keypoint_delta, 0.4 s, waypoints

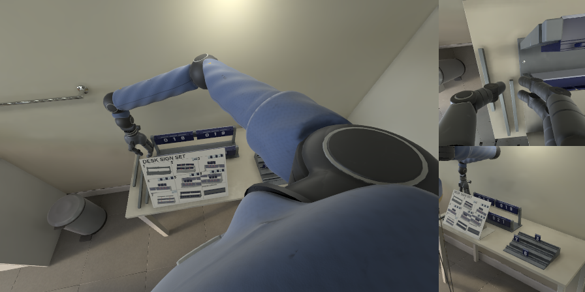R -443 824 584, 2 100 -1, 100 -2 0, 24, tips 0 -24 176, 15 22 178, -15 23 178. Base. Head -41 52. Camera 952, 0 79 61, 100 0 0

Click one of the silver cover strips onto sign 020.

R431562493494500496502500512t500499500i500500500m500500500 B500500500 E501500
